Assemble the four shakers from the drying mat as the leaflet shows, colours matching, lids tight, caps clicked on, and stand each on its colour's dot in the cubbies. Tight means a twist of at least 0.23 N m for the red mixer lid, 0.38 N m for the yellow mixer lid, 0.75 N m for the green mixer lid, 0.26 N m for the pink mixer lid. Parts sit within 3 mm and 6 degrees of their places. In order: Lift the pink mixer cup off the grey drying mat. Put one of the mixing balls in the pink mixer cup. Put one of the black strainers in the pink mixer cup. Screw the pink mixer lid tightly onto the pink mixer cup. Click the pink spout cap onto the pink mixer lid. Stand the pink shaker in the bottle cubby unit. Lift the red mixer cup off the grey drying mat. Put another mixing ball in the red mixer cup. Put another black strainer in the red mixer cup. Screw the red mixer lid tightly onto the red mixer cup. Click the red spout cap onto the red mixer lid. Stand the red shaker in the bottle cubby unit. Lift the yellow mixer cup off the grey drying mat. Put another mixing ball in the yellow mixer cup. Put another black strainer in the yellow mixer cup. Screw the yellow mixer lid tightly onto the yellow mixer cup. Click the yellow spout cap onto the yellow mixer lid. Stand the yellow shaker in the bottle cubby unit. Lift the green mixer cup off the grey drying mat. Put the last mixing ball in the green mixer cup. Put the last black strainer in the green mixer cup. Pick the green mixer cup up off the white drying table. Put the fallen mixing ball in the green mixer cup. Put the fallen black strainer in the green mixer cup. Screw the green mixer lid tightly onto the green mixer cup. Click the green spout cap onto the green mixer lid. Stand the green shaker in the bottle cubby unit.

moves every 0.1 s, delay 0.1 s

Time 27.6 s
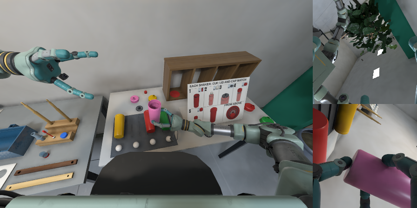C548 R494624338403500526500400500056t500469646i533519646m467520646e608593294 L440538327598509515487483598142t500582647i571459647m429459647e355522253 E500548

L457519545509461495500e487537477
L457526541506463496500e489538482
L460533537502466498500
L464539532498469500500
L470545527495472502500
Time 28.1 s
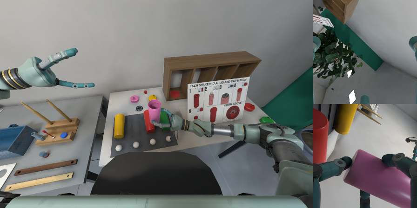C548 R494624338403500526500400500056t500469646i533519646m467520646e608593294 L424546345581499558443475579142t500582647i571459647m429459647e351533246 E500548

L477549522492476504500
L484552517490480505500
L491553512488484506500
L497552508488487507500
L502550504487490508500
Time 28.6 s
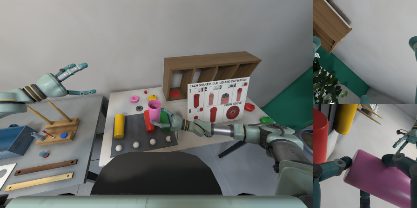C548 R494624338403501526500400500056t500469646i533519646m467520646e608593294 L414565356559510580422479559142t500582647i571459647m429459647e350548245 E500548

L507546500488493508500
L509542497488496508500
L511537495489498507500
L511531495491499507500
L511525495492500506500e502511510
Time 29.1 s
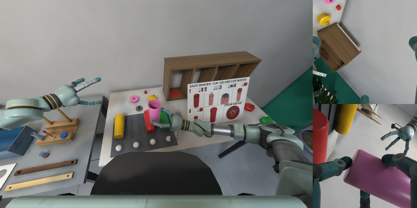C548 R494624338403500526500400500056t500469646i533519646m467520646e608593294 L416586357548530582419480555142t500582647i571459647m429459647e351559249 E500548

L509518495494501505500
L507512496
L505506497498500502500
L503503497
hold
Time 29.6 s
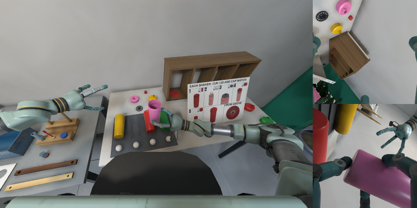C548 R494624338403500526500400500056t500469646i533519646m467520646e608593294 L418593356547538580420480557142t500582647i571459647m429459647e351561252 E500548

hold
hold
L510514494495502504500t500496500i496502500m504502500
L518530490489505508500t500488500i489506500m511506500
L529545483484508513500t500488500i490506500m510506500
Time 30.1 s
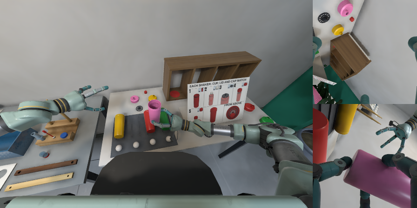C548 R494624338403500526500400500056t500469646i533519646m467520646e608593294 L420597355546543578421480558136t500577647i566462647m434462647e351563253 E500548

L534551478482511516500t500490500i491505500m509506500
L537551471482515519500t500494500i491506500m509506500
L537549465482518521500t500495500i490506500m510505500
L535545460482522523500t500495500i491505500m510505500
L533542457482525525500t500494500i490505500m510505500
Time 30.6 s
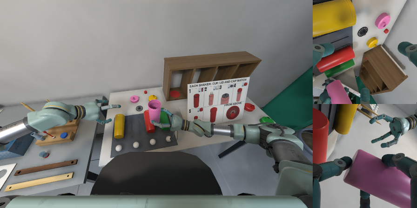C548 R494624338403500526500400500056t500469646i533519646m467520646e608593294 L433618344545570555440478577104t500564647i551471647m449471647e356572263 E500548

L528537454483529526500t500492500i490505500m510506500
L522532453484531527500t500492500i490506500m510506500
L514526452485534528500t500491500i490506500m510506500
L507521453486536528500t500492500i490506500m510506500
L499515456488538529500t500492500i490506500m509505500
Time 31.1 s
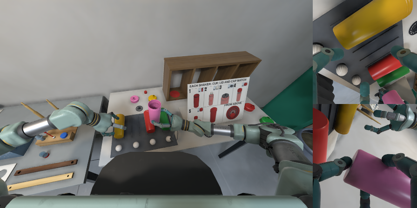C548 R494624338403500526500400500056t500469646i533519646m467520646e608593294 L441631324531593521485483597073t500551647i536479647m464479647e362577277 E500548

L493510460489538529500t500489500i495503500m505503500
L488505467491535526500t500488500i496502500m504502500
L487501475492530522500m501501500
L489499485495520515500t500493498i489507497m511506497
Lt500496500i499501500m501500500
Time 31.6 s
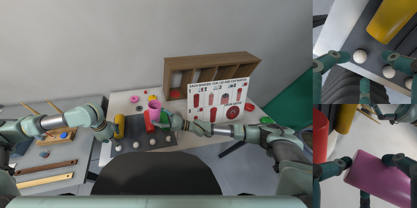C548 R494624338403500526500400500056t500469646i533519646m467520646e608593294 L437634311503600501533498594051t500536647i528484647m472484647e368575289 E500548

Li502499500m499499500
hold
hold
hold
hold
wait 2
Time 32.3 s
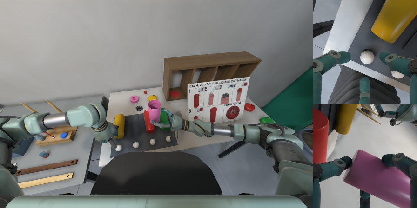C548 R494624338403500526500400500056t500469646i533519646m467520646e608593294 L436634311500600500536500593052t500534647i530483647m471483647e369575290 E500548

L501499499
Rm535492486
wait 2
L507510494
L513522489
L516534486
L513538488
L508535492
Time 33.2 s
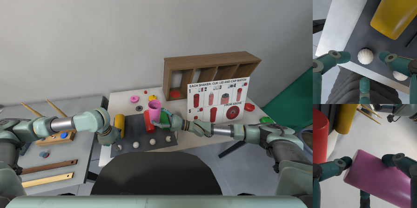C548 R494624338403500526500400500056t500469646i533519646m467520646e608593294 L439641308500600500536500593052t500534647i530483647m471483647e371579290 E500548

L503530496
L501521498500500499500
L500515499
hold
L500503499500500500500
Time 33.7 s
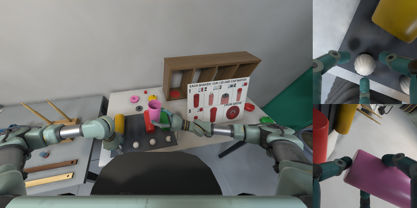C548 R494624338403500526500400500056t500469646i533519646m467520646e608593294 L441652307500600500536500593052t500534647i530483647m471483647e373588288 E500548

hold
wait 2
Lt500495500i496502500m503502500
Lt500487500i490506500m510506500
Lt500487500i490506500m510506500
Lt500489500i489506500m510506500
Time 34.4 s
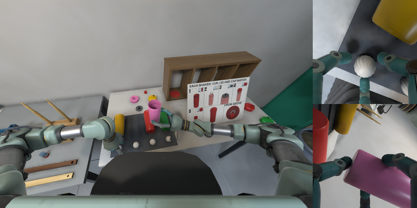C548 R494624338403500526500400500056t500469646i533519646m467520646e608593294 L440653307500600499536500593043t500529647i526485647m474485647e373588288 E500548

Lt500499499i495503500m504503500
Lt500495498i496502498m504503498
Lt500489495i489507494m511507494
Lt500483493i482510490m518510490
L501496499t500483492i481511489m519511489
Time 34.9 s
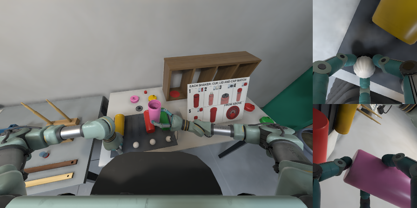C548 R494624338403500526500400500056t500469646i533519646m467520646e608593294 L440653307500600499536500593030t500522647i520489647m480488647e373588288 E500548

Rt500507498 L501484500
L502468501500499501500i482511490
L505452509501496505500
L510443516501494509500m518512490
L517441526501492512500
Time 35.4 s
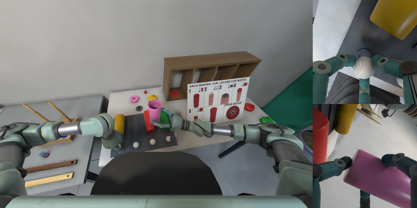C548 R494624338403500526500400500056t500469646i533519646m467520646e608593294 L441643309498600500534501594028t500521647i519489646m481488646e375580295 E500548

L523443533502491512500
L528447537502490511500
L532449539502490510500
L535450537502490508500e549450541
L537450535502490506500e549451534
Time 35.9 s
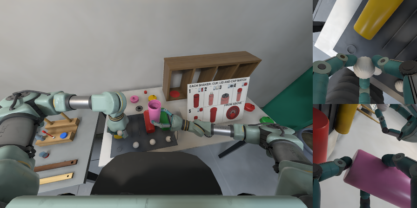C548 R494624338403500526500400500056t500469646i533519646m467520646e607593294 L449624320485599501523502597028t500521647i519489646m481488646e388563312 E500548

L539449530502489503500e546454526
L540448527503489501500e542454520
L541446522503489498500e541457515
L542446517503489496500
L543445512502488494500
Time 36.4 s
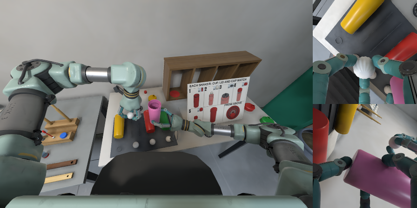C548 R494623338403500526500400500056t500469646i533519646m467520646e608593293 L466602334480598501507500600028t500521647i519489646m481488646e409540324 E500548

L544446508501488492500
L545446506501488491500
L546451504501488490500
L545470503500488489500
L542492502500489489500
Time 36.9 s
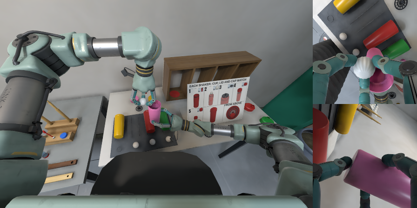C548 R494624338403500526500400500056t500469646i533519646m467520646e607593294 L482583337489599501492499600028t500521647i519489646m481488646e419528324 E500548

L529516501500492491500
L516527501500495494500
L505524500
hold
Lm517513490
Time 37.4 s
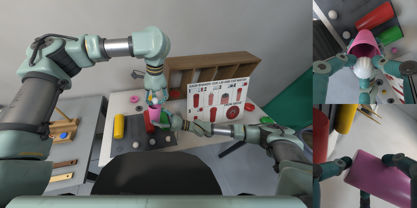C548 R494624338403500526500400500056t500469646i533519646m467520646e607593293 L494587338500600499481501598028t500521647i519489646m481488646e425533327 E500548

L499500498
hold
hold
hold
hold
L497499499
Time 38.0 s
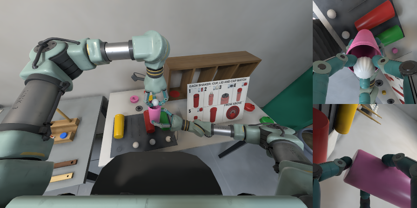C548 R494624338403500526500400500056t500469646i533519646m467520646e607593293 L494588338500600500481500598028t500521647i519489646m480489646e425534327 E500548

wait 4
Lt500492497i491506496m509507496
Lt500501500i499500500m501500500
Lt500501500i501499500m499499500
Lt500502500i502499500m498499500
Lt500503500i503498500m497498500
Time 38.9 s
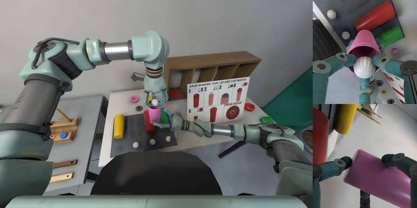C548 R494624338403500526500400500056t500469646i533519646m467520646e607593293 L493588338500600500481500598032t500524647i521488647m479487647e424534327 E500548

Lt500507500i506497500m495497500
Li504498500m496498500
hold
Lt500501499
hold
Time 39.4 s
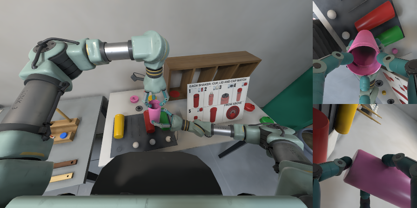C548 R494624338403500526500400500056t500469646i533519646m467520646e607593293 L493588338500600500481500598044t500530647i525485647m474485647e424534327 E500548

L499493498
L499484498
L499474498
L499469498
L499473498
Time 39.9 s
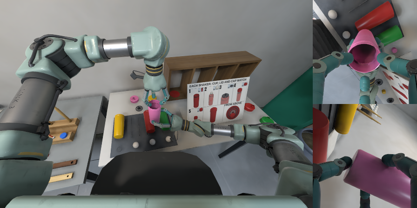C548 R494624338403500526500400500056t500469646i533519646m467520646e607593293 L493585338500600500481500598044t500530646i526485647m474485647e424531326 E500548

L499482499
R504497493500499500500
R512495482500498500500
R519493472500497500500
R523492466500496500500
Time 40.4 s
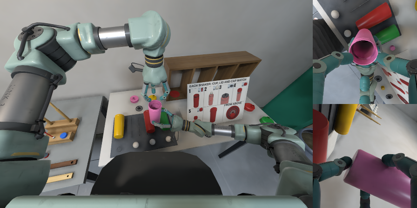C548 R495623336403500525500400500056t500469646i533519646m467520646e609592293 L493578338500600500481500598044t500530646i526485647m474485647e425526325 E500548

R520493470
R513495480
hold
R500499496500499500500
hold
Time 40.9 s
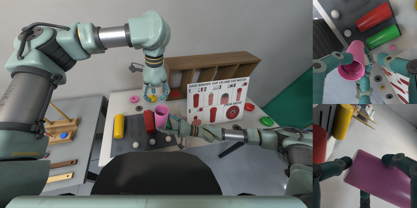C548 R502621327402500522500400500056t500469646i533519646m467520646e616588287 L493578338500600500481500598044t500530646i526485647m474485647e424526325 E500548

hold
B500500499
B502497492
B504491479
B507483462
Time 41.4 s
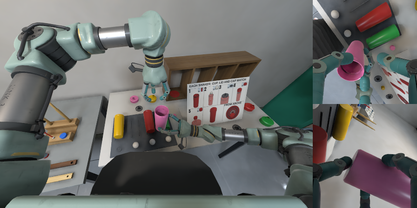C548 R502622326402500521500400500056t500469646i533519646m467520646e616588287 L493578338500600500481500598044t500530646i526485647m474485647e425526325 E500548

R503499500500500501500 B510477448
R505499500 B512471435
B514467427
B514465422
B514465421
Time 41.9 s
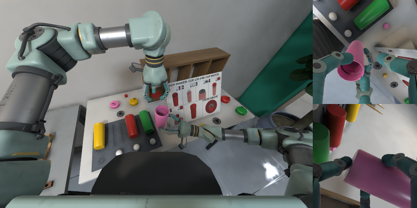C548 R503622326402500521500400501056t500469646i533519646m467520646e616588287 L494578338500600499481501598044t500530646i526485647m474485647e425526325 E500548

B513466423
B512469430
B511474440
B509480453
B506487468
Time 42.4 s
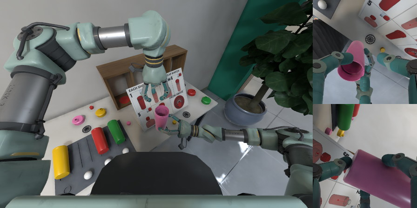C548 R502621326402500521501400500056t500469646i533519646m467520646e615588287 L493578337500600499481500598044t500530646i526485647m474485647e423526324 E500548

B503493485
hold
hold
hold
hold
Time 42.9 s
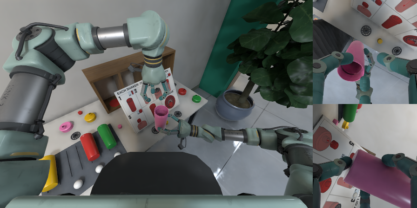C548 R502621326402500521500400500056t500469646i533519646m467520646e616588287 L493578338500600500481500598044t500530646i526485647m474485647e424526325 E500548

hold
R510503491500499500500 L502516500501486500500t500496500i496502500m505503500
R519507483 L502534500502471501500
R528511474500498500500 L503553501503456501500t500496500i496503500m505503500
R532513471500498500500 L504562501503449500500t500496500i496502500m504502500
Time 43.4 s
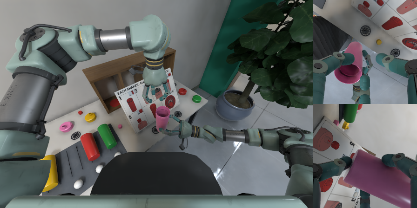C548 R506623324402500520500400501056t500469646i533519646m467520646e618587284 L494584338500600501465499594036t500527646i523487647m478487647e425528326 E500548

R531512473500498500500 L504566499503448500500t500496500i497502500
R526510478500498500500 L502567497502448499500t500499500i498501499m503502499
R517506486 L497567494501451499500t500494498i491505496m509505496
R508502492 L494567491500453498500t500498500i497502499m503502499e500539505
L491566489499456498500t500494498i493504497m507504497
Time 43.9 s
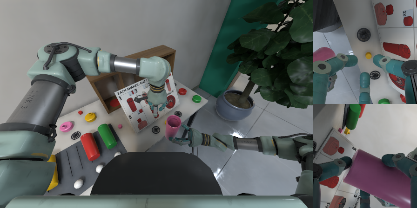C548 R516627315402500518500400501056t500469646i533519646m467520646e623584278 L495610338498600502413497549022t500521645i516491645m485491645e427539328 E500548

L490564488499460498500t500502501i504498502m495497502
L492556490499468498500t500502501m495497502
L495546492499476499500
R499499499 L497529496499486499500
hold
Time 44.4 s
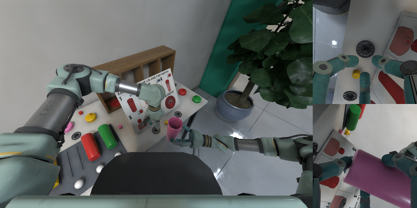C548 R517628315402500518500400501056t500469646i533519646m467520646e623585278 L492635335499600500400499504027t500522646i518490646m482489646e426554329 E500548

L499504499
L499500499
hold
hold
L502510505
L505521511
